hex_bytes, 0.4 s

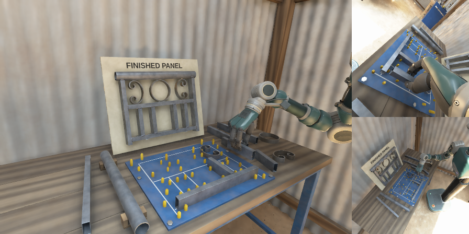R 254 310 650, 1 100 1, -86 1 -52, 13, tips 15 34 124, 23 61 125, 7 62 125, -10 42 56, -22 42 51. Base. Camera 400, 1 30 95, 100 -3 0

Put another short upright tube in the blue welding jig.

7DA9D49247FE80A81AFFF800800800800800800800800800800800800800800800800800800
